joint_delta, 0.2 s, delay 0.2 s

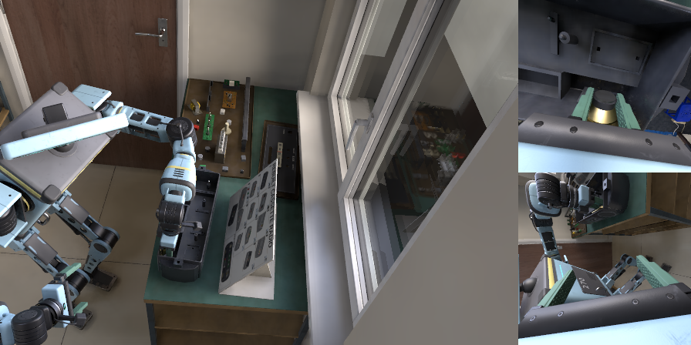R joints 113 88 -70 110 149 -81 -1, 397 -322 233, -6 85 -53, 36 -47 -80, 110. L joints 130 8 -101 83 -80 82 89, 517 -17 75, -2 0 -100, 26 -97 -1, 39. Torso joints 330. Base. Camera 943 -758 1461, -15 65 -75, 92 36 13

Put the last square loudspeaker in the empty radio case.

L491499494500492492501492 B500500500
